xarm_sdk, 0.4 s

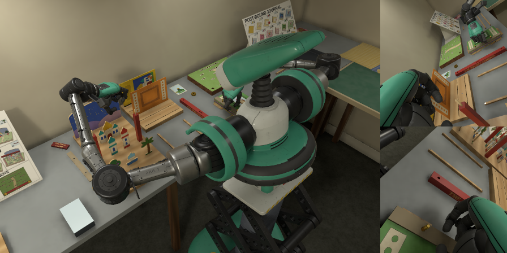R 385 -236 24, 0 0 -100, 6 100 0, 10, tips 17 29 107, 18 63 108, 6 45 63, -10 43 56, -22 42 51. L 477 290 261, 7 -26 -96, -23 94 -26, 17, tips 17 -24 107, 17 -69 108, 6 -43 74, -10 -41 66, -21 -39 60. Base. Camera -374 664 992, 56 -47 -68, -65 -76 0
right.set_servo_cartesian([385.3, -236.0, 23.9, -179.8, 0.1, 176.5])
right.set_gripper_position(93)
right.move_thumb(16.8, 28.6, 107.1)
right.move_index(18.4, 63.0, 108.4)
right.move_middle(6.3, 45.3, 62.6)
right.move_ring(-10.5, 42.6, 55.8)
right.move_little(-22.1, 42.0, 50.8)
left.set_servo_cartesian([477.0, 290.3, 261.2, -164.7, 0.1, -166.0])
left.set_gripper_position(151)
left.move_thumb(16.8, -24.2, 106.6)
left.move_index(16.9, -69.2, 107.8)
left.move_middle(6.4, -43.4, 73.7)
left.move_ring(-9.9, -40.6, 66.3)
left.move_little(-21.1, -38.7, 59.8)
base.move(0.0, 0.0, 0.0)

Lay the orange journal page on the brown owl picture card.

right.set_servo_cartesian([384.9, -236.4, 56.1, -179.4, -0.2, 176.4])
right.set_gripper_position(148)
right.move_thumb(16.8, 24.9, 106.4)
right.move_index(17.2, 69.0, 107.4)
right.move_middle(6.3, 44.6, 70.8)
right.move_ring(-10.4, 41.3, 61.5)
right.move_little(-21.6, 40.4, 54.9)
left.set_servo_cartesian([477.0, 290.5, 261.1, -164.7, 0.1, -166.0])
left.set_gripper_position(153)
left.move_middle(6.4, -43.1, 73.3)
left.move_ring(-9.9, -40.7, 65.7)
left.move_little(-20.8, -38.7, 59.8)
base.move(0.0, 0.1, 0.0)
